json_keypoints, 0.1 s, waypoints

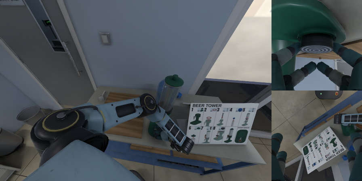R 364 -192 613, 0 0 -100, 0 100 0, 112, tips 19 -66 131, 19 66 131, -19 66 131, -19 -66 131. L 444 132 50, 22 74 -64, -96 29 0, 47, tips 19 31 131, 19 -32 131, -19 -8 126, -19 8 125. Base. Head 41 42. Camera 116 54 706, 55 49 -68, 66 -75 0
{"right": {"points": [364.6, -192.6, 733.0, 364.3, -258.2, 612.9, 364.3, -126.5, 613.1], "thumb": [18.6, -65.8, 131.2], "index": [18.6, 65.7, 131.2], "middle": [-18.6, 65.7, 131.2], "ring": [-18.6, -65.7, 131.2]}, "left": {"points": [417.9, 43.5, 127.0, 411.9, 141.4, 50.3, 475.9, 122.4, 50.0], "thumb": [18.6, 31.2, 130.6], "index": [18.6, -31.9, 131.1], "middle": [-18.6, -7.8, 125.5], "ring": [-18.6, 7.9, 125.5]}, "base": [0.0, 0.0, 0.000], "head": [0.723, 0.740]}

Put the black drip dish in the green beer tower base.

{"right": {"points": [364.6, -192.5, 733.0, 364.5, -258.2, 612.9, 364.5, -126.5, 613.1]}, "left": {"points": [417.8, 43.6, 121.1, 418.9, 139.4, 44.2, 468.8, 124.5, 44.0], "thumb": [18.7, 14.7, 126.8], "index": [18.6, -6.9, 124.1], "middle": [-18.6, -7.0, 124.9], "ring": [-18.6, 7.3, 124.8]}, "base": [0.5, -0.6, -0.001], "head": [0.721, 0.740]}
